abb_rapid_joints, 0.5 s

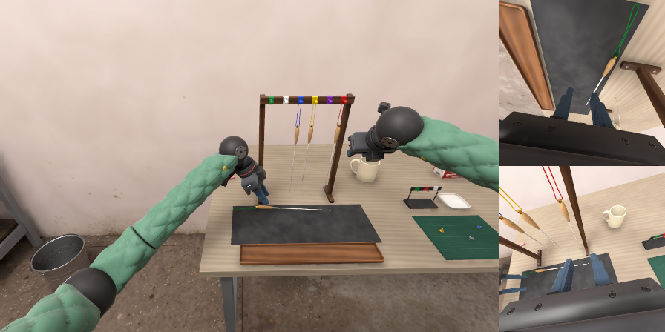R joints 57 71 -50 125 -132 77 57, 754 -418 294, 70 -9 -71, -13 -99 0, 32. L joints 52 10 -49 87 -115 92 137, 807 -156 112, -5 -48 -88, 98 -17 4, 32. Torso joints 737. Camera 152 -17 665, 83 -11 -54, -13 -99 0
T_ROB_R: MoveAbsJ [56.9,70.8,-50.3,124.9,-132.3,77.2,57.3], vmax, fine, tool0;
T_ROB_R: g_MoveTo 32.4;
T_ROB_L: MoveAbsJ [51.7,9.6,-48.7,87.2,-115.2,91.8,137.1], vmax, fine, tool0;
T_ROB_L: g_MoveTo 32.3;
Set_torso [737.0];

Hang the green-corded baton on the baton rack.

T_ROB_R: MoveAbsJ [59.1,71.6,-49.7,123.9,-118.1,87.8,53.9], vmax, fine, tool0;
T_ROB_L: MoveAbsJ [52.8,6.5,-49.0,73.8,-114.5,87.2,130.1], vmax, fine, tool0;
